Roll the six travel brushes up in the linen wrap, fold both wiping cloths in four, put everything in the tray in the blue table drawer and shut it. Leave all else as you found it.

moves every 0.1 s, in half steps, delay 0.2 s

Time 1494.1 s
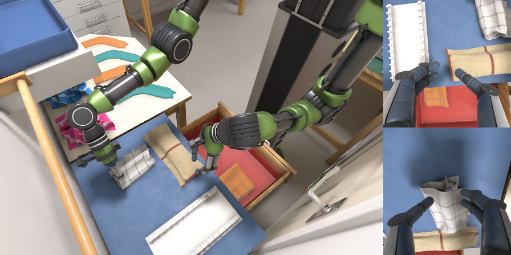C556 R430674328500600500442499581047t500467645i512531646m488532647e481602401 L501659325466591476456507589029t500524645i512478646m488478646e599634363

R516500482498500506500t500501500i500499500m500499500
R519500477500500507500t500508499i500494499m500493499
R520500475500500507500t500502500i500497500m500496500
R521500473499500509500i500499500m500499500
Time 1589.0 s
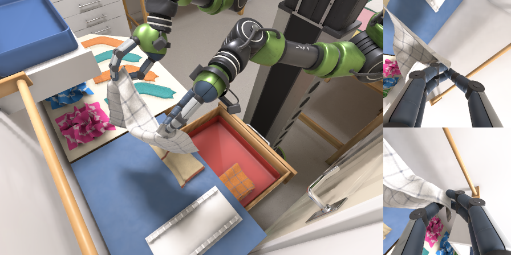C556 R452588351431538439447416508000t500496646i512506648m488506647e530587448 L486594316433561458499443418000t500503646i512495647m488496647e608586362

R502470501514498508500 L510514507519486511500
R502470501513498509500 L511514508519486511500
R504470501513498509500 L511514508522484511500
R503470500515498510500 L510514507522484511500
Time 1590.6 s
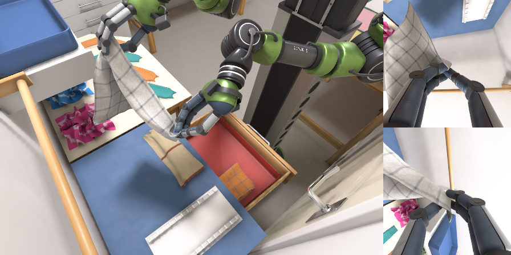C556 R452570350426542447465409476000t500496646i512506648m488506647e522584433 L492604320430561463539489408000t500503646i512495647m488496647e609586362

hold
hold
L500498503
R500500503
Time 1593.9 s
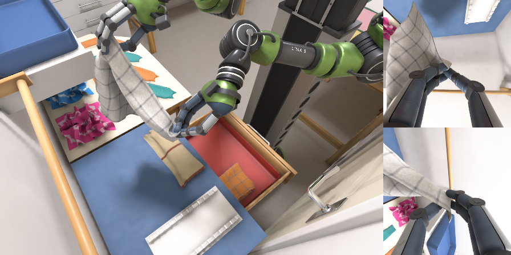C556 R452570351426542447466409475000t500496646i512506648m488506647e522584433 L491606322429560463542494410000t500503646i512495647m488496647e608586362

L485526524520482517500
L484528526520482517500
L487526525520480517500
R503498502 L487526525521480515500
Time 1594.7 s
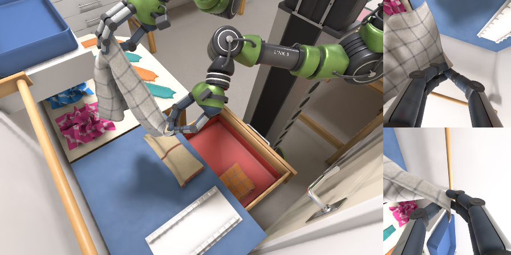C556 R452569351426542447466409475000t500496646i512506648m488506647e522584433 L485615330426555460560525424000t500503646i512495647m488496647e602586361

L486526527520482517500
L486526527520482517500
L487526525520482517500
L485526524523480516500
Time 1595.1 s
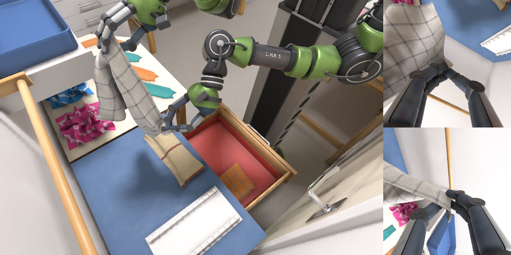C556 R452569351426542447466409475000t500496646i512506648m488506647e522584433 L482621335425551457565542437000t500503646i512495647m488496647e597587361

L485528524523480516500
L484526526521482515500
L485526524518484516500
L488522524518484516500
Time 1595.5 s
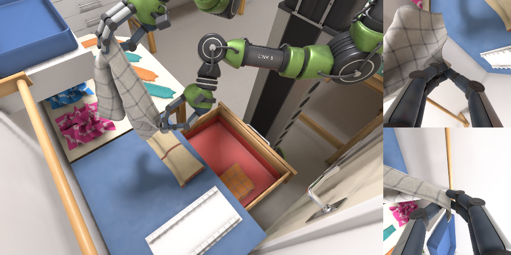C556 R452569351426542447466409475000t500496646i512506648m488506647e522584433 L479625339426549455567555450000t500503646i512495647m488496647e595587362

L492518519515486513500
L495512514511490508500
L497508508
hold
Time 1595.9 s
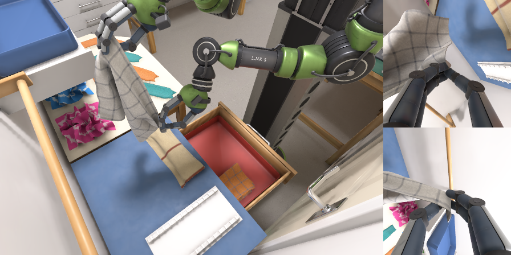C556 R452570351426542447466409475000t500496646i512506648m488506647e522584433 L476630342426547453565566463000t500503646i512494647m488496647e592586362

hold
hold
hold
Lt500485492i500513494m500512494
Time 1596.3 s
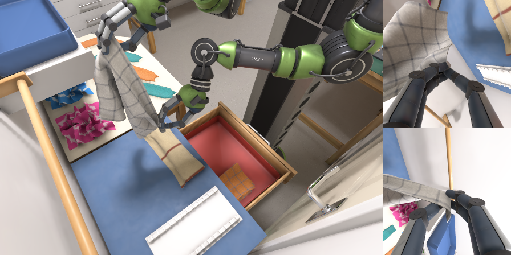C556 R452570351426542447466409475000t500496646i512506648m488506647e522584433 L476631343426547452565568466000t500503646i512494647m488496647e591586362

Lt500494495i500506496m500504496
Lt500510499i500492499m500491499
Lt500518500i500487499m500483500
Lt500519501i500483500m500483501
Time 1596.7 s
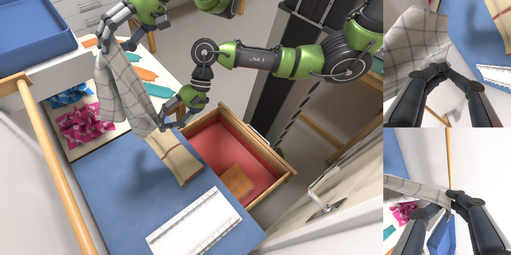C556 R452570351426542447466409475000t500496646i512506648m488506647e522584433 L476631343426547452565568466000t500503645i512494647m488495647e591586362

Lt500515501i500488501m500487501
Lt500507500m500495500
Lt500502500i500498500
hold
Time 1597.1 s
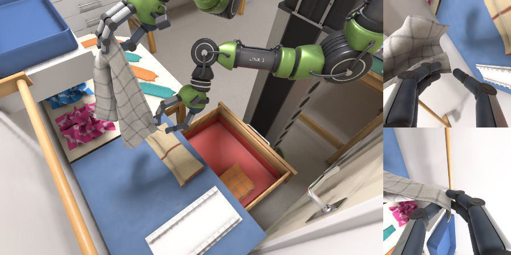C556 R452569351426542447466409475000t500496646i512506648m488506647e522584433 L476631343426547452565568466026t500521645i512479647m488479647e591586362

hold
hold
hold
hold
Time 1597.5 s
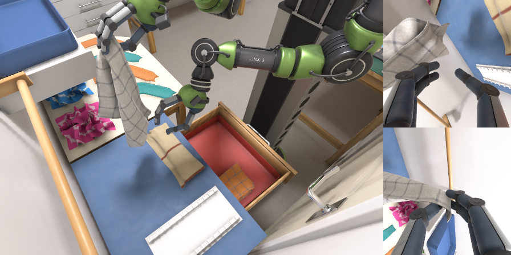C556 R452569351426542447466409475000t500496646i512506648m488506647e522584433 L476631343426547452565568466030t500524645i512477647m488478647e591586362

R502498501 L504496501
L508494503
L511494505
L515492506
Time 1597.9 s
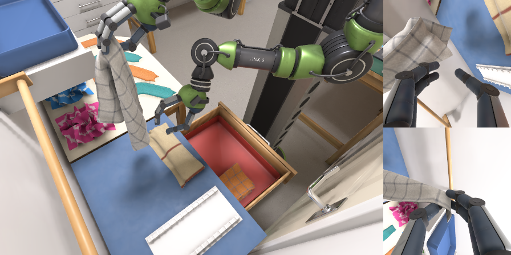C556 R452569351426542447466409475000t500496646i512506648m488506647e522584433 L476631343426547452565568466029t500524645i512477647m488478647e591586362

L517490507
L518490506
L517490507
L515492506
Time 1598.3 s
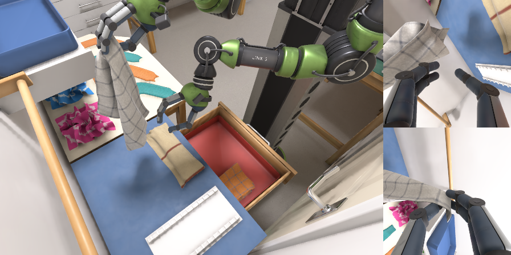C556 R452569351426542447466409475000t500496646i512506648m488506647e522584433 L478629344426547452565568466029t500524645i512477647m488478647e593586362

L513492506
L509494504
L506496502
hold
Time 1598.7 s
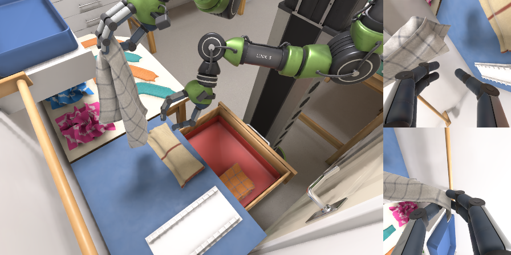C556 R452569351426542447466409475000t500496646i512506648m488506647e522584433 L481628345426547452565568466029t500524645i512477647m488478647e596587362

hold
hold
hold
L503500502504498505500
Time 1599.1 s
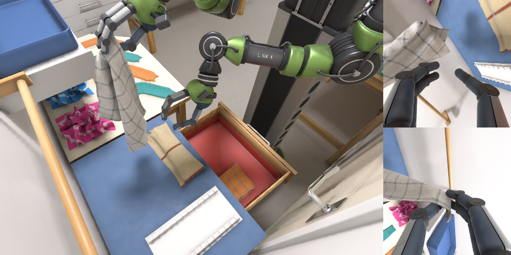C556 R452569351426542447466409475000t500496646i512506648m488506647e522584433 L481628345426547452565568466029t500524645i512477647m488478647e596587362

L505500503509494509500
L507502505515490513500
L507504507520486517500
L507504507524484522500
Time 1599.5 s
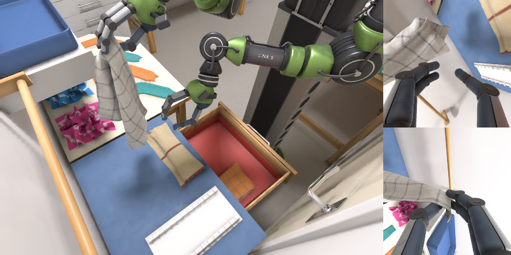C556 R452569351426542447466409475000t500496646i512506648m488506647e522584433 L481628345425546452564571470029t500524645i512477647m488478647e597587361

L509504509525484523500
L509504509527484524500
L509506509527482524500
L509506509529482525500
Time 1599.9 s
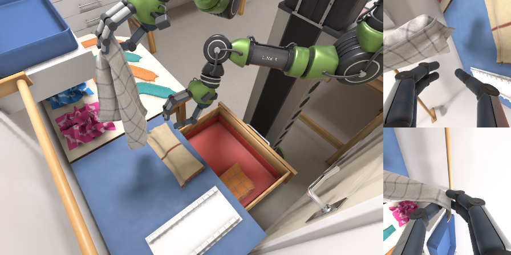C556 R452569351426542447466409475000t500496646i512506648m488506647e522584433 L482629346425544451557581485029t500524645i512477647m488478647e599587361

L509506509529482525500
L510504507529484525500
L509504509527484524500
L509504509527484524500
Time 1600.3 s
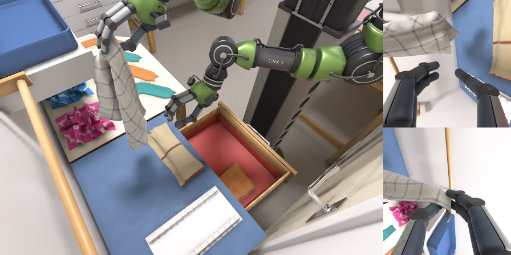C556 R452569351426542447466409475000t500496646i512506648m488506647e522584433 L483630348424541450544590506029t500524645i512477647m488478647e603586360

L509506509527484524500
L507504507530484524500
L507504507530486524500
L507504507531488525500
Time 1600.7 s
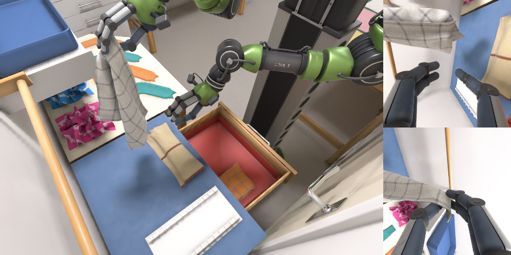C556 R452569351426542447466409475000t500496646i512506648m488506647e522584433 L485631349423537448526592528029t500524645i512477647m488478647e609586359

L505504506531490525500
L507506505533492523500
L505504506533494523500
L505504506534496522500
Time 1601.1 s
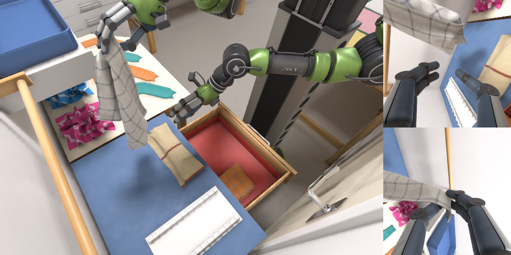C556 R452569351426542447466409475000t500496646i512506648m488506647e522584433 L485632350422536449512589545029t500524645i512477647m488478647e612585359

L504504505534496522500
L502504504534498522500
L502506504533500523500
L502506504534502524500
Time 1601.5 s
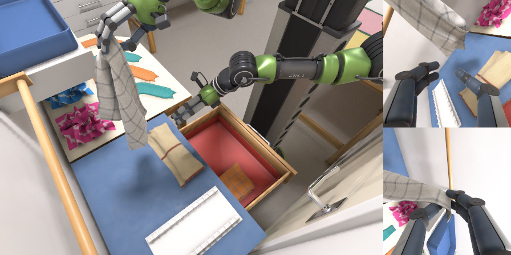C556 R452569351426542447466409475000t500496646i512506648m488506647e522584433 L486633351418535454496576565029t500524645i512477647m488478647e617584360

L502504504534502524500
L503504502535502523500
L503504502534502522500
L502504504534502522500
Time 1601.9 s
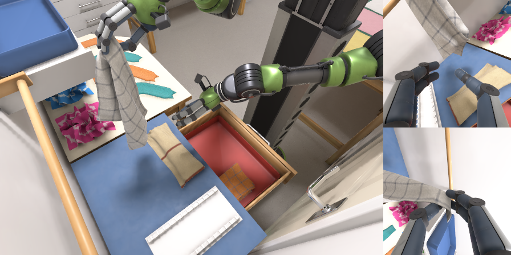C556 R452569351426542447466409475000t500496646i512506648m488506647e522584433 L486634352414532461488561578029t500524645i512477647m488478647e620584362

L502504504534502522500
L501504506535502523500
L500504503535502523500
L500504503533502523500
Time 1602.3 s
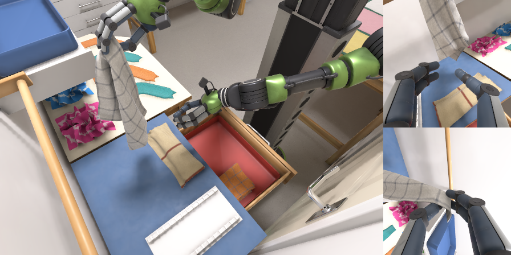C556 R452569351426542447466409475000t500496646i512506648m488506647e522584433 L486635352409528469482541589029t500524645i512477647m488478647e621583364

L500502503529502521500
L502502504524502517500
L500500503518502513500
hold
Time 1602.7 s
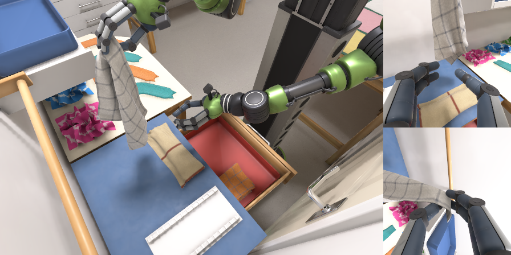C556 R452569351426542447466409475000t500496646i512506648m488506647e522584433 L486636353405521475479519596029t500524645i512477647m488478647e619584366

L500498503
hold
hold
hold
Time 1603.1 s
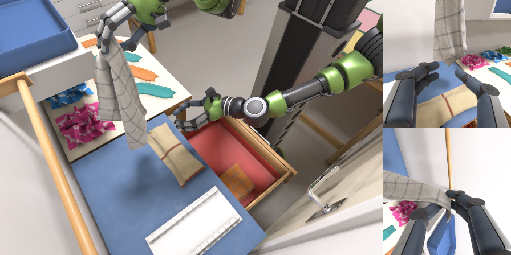C556 R452569351426542447466409475000t500496646i512506648m488506647e522584433 L486636353404518477479510597029t500524645i512477647m488478647e618584366

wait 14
R502498501498504499500
R502498501498506499500
R503498500496510499500 L502498501502498501500
R503498500494514501500 L500496500
R501498498492518501500
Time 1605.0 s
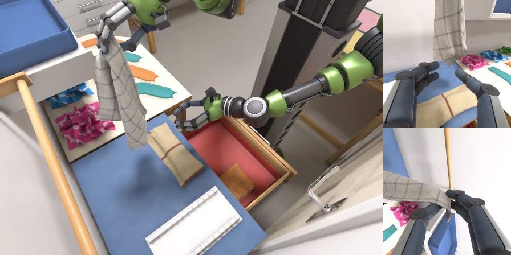C556 R452569350425542449465409477000t500496646i512506648m488506647e522584433 L486636353404518477479510597029t500524645i512477647m488478647e618584366

R501498498492520501500 L500496500
R502498497492520501500 L500496500499498502500
R502496497492518501500
R502496497490518500500 L499496502
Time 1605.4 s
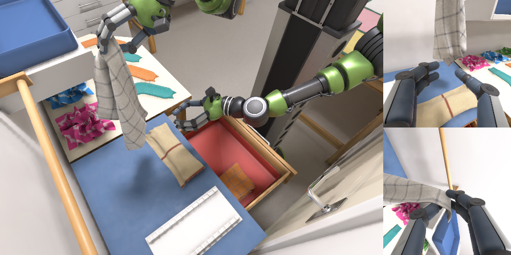C556 R452569350419539457463408486000t500496646i512506648m488505647e523584432 L485635353404517476478510597029t500524645i512477647m488478647e618584366

R501498498491520499500
R501498498493520500500 L499496502
R501496498492520501500 L502496501500498500500
R502496497492518501500 L500496500
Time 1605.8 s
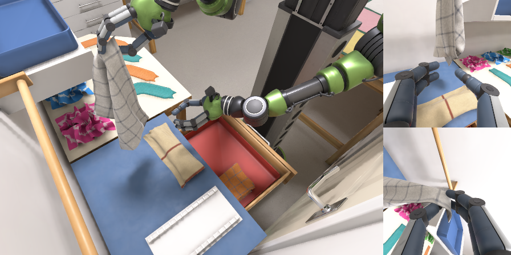C556 R452569349414537465462408495000t500496646i512506648m488505647e523584430 L485635353404517476477510597029t500524645i512477647m488478647e618584366

R501496498490520500500 L502496501499498502500
R501498498491520499500 L500496500
R501498498493520500500 L500496500
R501498498492518501500 L500496500500498500500
